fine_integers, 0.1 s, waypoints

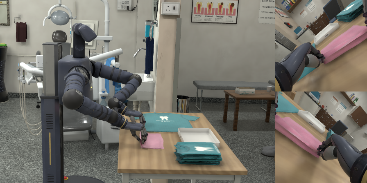R 437 -294 39, 38 4 -93, 92 10 38, 0, tips 15 39 124, 22 51 126, 4 51 125, -12 47 122, -28 49 109. L 433 -80 39, 37 -4 -93, -92 8 -37, 0, tips 13 -44 124, 22 -51 126, 2 -50 125, -12 -47 122, -28 -49 109. Base. Camera 377 -2135 705, 1 98 -21, 100 -1 3
43694,-29442,3946,19005,21274,4159,0,1477,3922,12422,2207,5124,12590,371,5088,12493,-1245,4747,12198,-2803,4918,10927,43305,-8027,3935,-19288,21097,-4165,0,1320,-4367,12372,2186,-5138,12601,191,-5003,12456,-1246,-4662,12190,-2801,-4919,10933,0,0,0

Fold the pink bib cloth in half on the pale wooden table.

42632,-29611,2842,18975,21153,4310,0,2003,7500,10496,1815,2894,11449,485,4182,11976,-1245,4741,12198,-2791,4992,10926,42212,-7880,2766,-19134,20921,-4428,0,2028,-7736,10501,1850,-2825,11486,432,-4143,11977,-1245,-4732,12189,-2789,-4942,10931,0,0,-8
